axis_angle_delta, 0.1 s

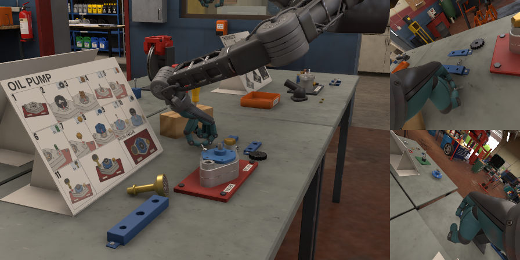R 441 -417 388, 1 -1 -100, 100 2 1, 13, tips 17 27 107, 17 67 108, 6 43 74, -10 41 66. L 448 272 2, 0 1 -100, 89 45 1, 0, tips 17 -35 106, 18 -56 108, 6 -44 69, -10 -41 61. Base. Camera 397 1468 417, 6 -96 -29, -100 -6 1

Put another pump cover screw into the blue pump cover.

right position: 0.0 0.0 0.0
left position: 0.1 0.0 0.2; thumb: 0.0 -0.2 -0.1; index: 0.1 0.3 -0.1; middle: 0.0 0.0 0.0; ring: 0.0 0.0 0.0
